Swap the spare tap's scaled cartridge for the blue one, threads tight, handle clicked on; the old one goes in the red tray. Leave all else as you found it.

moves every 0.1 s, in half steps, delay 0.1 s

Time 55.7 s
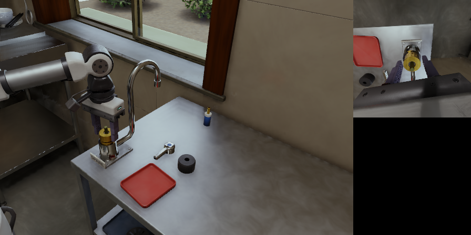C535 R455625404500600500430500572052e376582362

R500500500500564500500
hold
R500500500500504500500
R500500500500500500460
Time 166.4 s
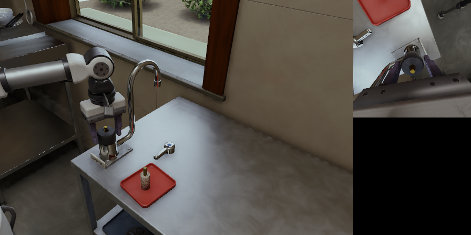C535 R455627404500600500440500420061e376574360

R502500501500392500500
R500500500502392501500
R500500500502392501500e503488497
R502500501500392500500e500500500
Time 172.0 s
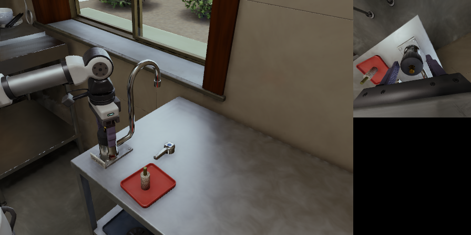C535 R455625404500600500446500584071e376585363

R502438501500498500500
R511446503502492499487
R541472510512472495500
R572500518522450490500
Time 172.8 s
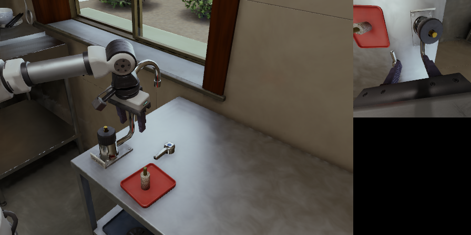C535 R480620409508597525410496543058e389577370

R597546519510476488500
R589550516
R572552511
R550548509
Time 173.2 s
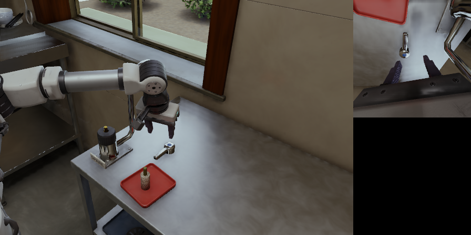C535 R498630412510595529405500532058e404580377

R524530505
R506512500
hold
R500500500
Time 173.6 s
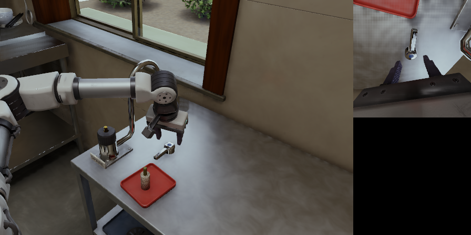C535 R501634413510595529405500533058e406582379

R499502502
R502518501
R502536501
R502544501
R500540500502498501500
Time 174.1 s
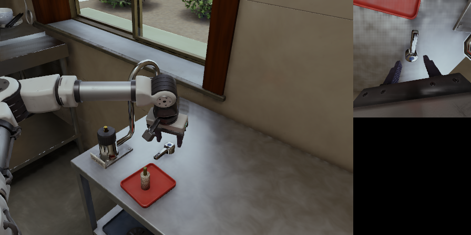C535 R502640413510595529405500533058e407585379

R499524498
hold
hold
R500498500500500500460
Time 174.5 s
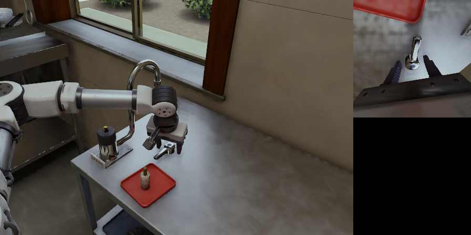C535 R502643413510595530405499532058e407586379

R500500500500500500460
R500500500500500500460
hold
R500500500500500500460
R500500500500500500464
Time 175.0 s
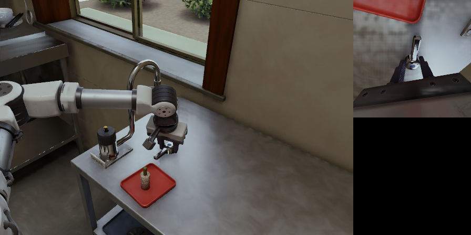C535 R502643413510595530405499532035e407586379

hold
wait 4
R494470500
R482440497
R457424491
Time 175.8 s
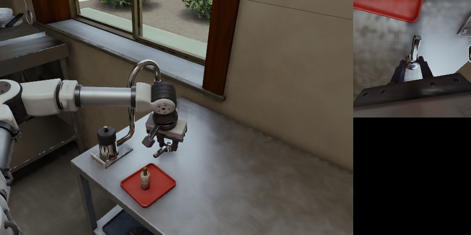C535 R500637413510595530405499532035e405582378

R431424485498500499500
R418428481e424480460
R412432480e422480453
R410438481500500500500e425484450
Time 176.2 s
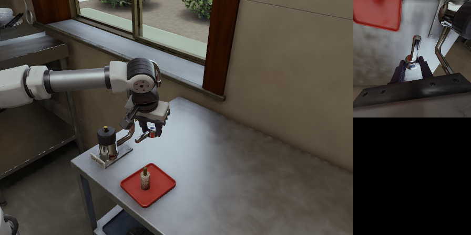C535 R484622409510595530405500532035e390577370

R408442480e425484444
R402452479e426494440
R404462479e427498436
R421484485e441508447
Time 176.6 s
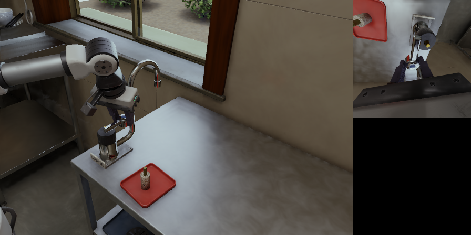C535 R463611405510595530405500532035e374575357

R443504489
R471510493
hold
hold
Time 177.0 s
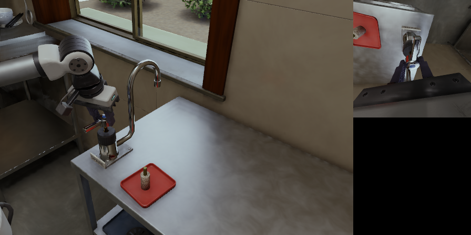C535 R455612404510595530405500532035e368577352

hold
R499512502
R499522502
R500526500
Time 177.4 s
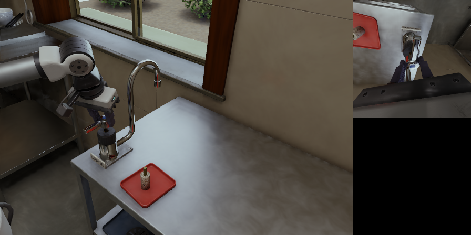C535 R455614404510595530405500532035e368578352

R500524500
R500518500
R500506500
hold
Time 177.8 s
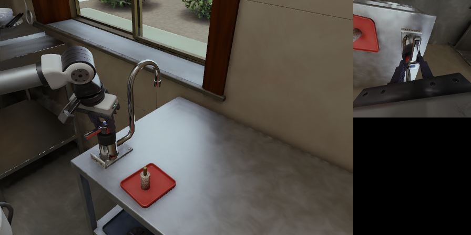C535 R455618404510595530405500532035e367580352

hold
R501504502
R501510502
R501516502
R501522502
R501528504
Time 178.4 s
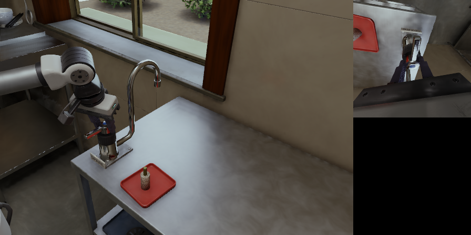C535 R455618404510594531405500532035e367580352

R501534504
R501534504496500501500
hold
hold
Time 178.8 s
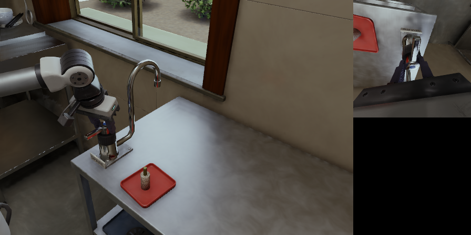C535 R455619404511594531405500532035e367581352

R501512502
R500498500
R500496500
R500494500
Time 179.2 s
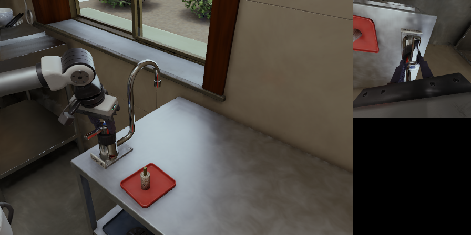C535 R455619404510595530405500532035e367581352

R500494500500500500500
hold
hold
hold
R500494500500500500525
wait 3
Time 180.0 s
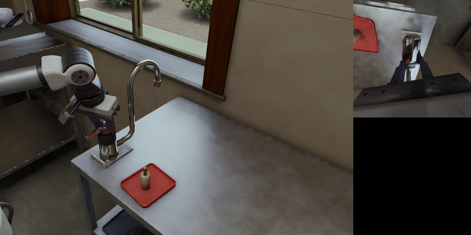C535 R455618404510595530405500532042e367580352

hold
hold
R498498499
R498474499
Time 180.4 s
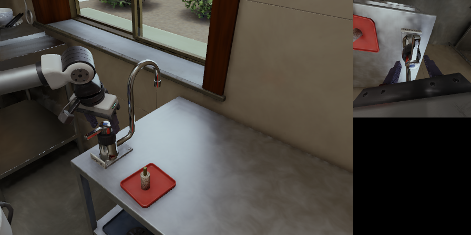C535 R455618404510595530405500532060e367580352

R499448496
R497434474
R492432452500500500540
R487434431500500500540
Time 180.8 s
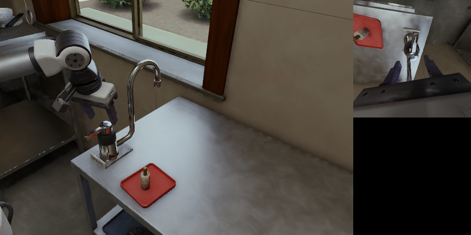C535 R454605399510595530405500532060e367574350

R486436423498500499540
R487448425498500499540
R490464436500500500535
R495482463
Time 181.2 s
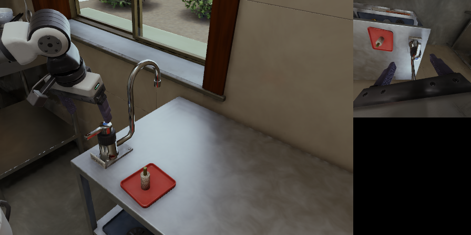C535 R451593382510595531405500533110e363569342

hold
hold
hold
hold
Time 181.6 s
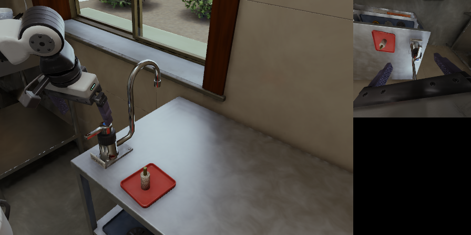C535 R451593382510595530405500532110e363569342

hold
hold
hold
hold
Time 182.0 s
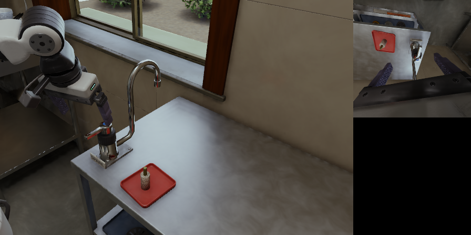C535 R451593382510595530405500532110e363569342

hold
hold
hold
hold
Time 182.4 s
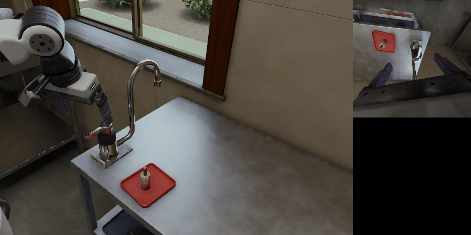C535 R451593382510595530405500532110e363569342

done
